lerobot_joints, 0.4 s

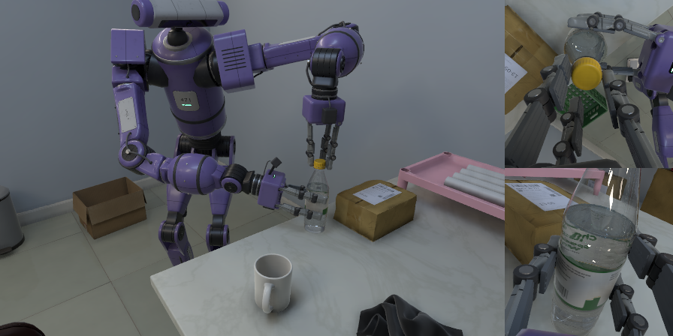R joints 77 1 -65 72 -122 11 -18, 449 482 93, 11 98 -17, 99 -11 0, 56. L joints -46 100 72 107 -78 84 -148, 436 475 219, 0 0 -100, 24 -97 0, 29. Torso joints 386. Camera 1305 401 569, -91 -11 -41, -12 99 0
{"right_j1.pos": 77.4, "right_j2.pos": 0.8, "right_j3.pos": -64.7, "right_j4.pos": 72.1, "right_j5.pos": -121.7, "right_j6.pos": 11.1, "right_j7.pos": -17.5, "right_grip.pos": 44, "left_j1.pos": -45.7, "left_j2.pos": 100.1, "left_j3.pos": 72.5, "left_j4.pos": 107.3, "left_j5.pos": -78.0, "left_j6.pos": 83.7, "left_j7.pos": -148.2, "left_grip.pos": 22, "t1.pos": 386.3}

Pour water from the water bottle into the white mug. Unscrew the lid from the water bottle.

{"right_j1.pos": 76.8, "right_j2.pos": 0.2, "right_j3.pos": -63.7, "right_j4.pos": 71.9, "right_j5.pos": -123.3, "right_j6.pos": 12.2, "right_j7.pos": -17.3, "right_grip.pos": 41, "left_j1.pos": -44.6, "left_j2.pos": 100.6, "left_j3.pos": 71.7, "left_j4.pos": 107.7, "left_j5.pos": -78.1, "left_j6.pos": 83.3, "left_j7.pos": -121.0, "left_grip.pos": 17, "t1.pos": 386.3}
